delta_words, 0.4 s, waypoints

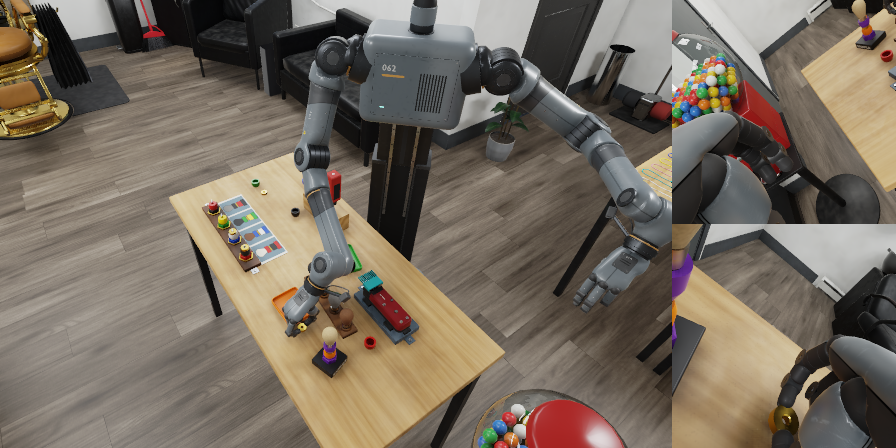R -84 1050 660, 1 100 0, -83 1 -56, 9, tips 17 28 107, 25 62 109, 6 44 66, -13 42 58. L 599 781 584, 0 100 0, 77 0 63, 58, tips 17 -10 124, 27 -84 125, 6 -85 125, -13 -40 66. Base. Camera 1064, 1 69 72, 100 -1 0

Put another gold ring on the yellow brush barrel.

R left 37 up 72 away 51 cw 3 close 9t501502499i500495498m500500500r500500500 L up 1 away 1 open 1t500500500i500500500m500499500r500500499 B500500500
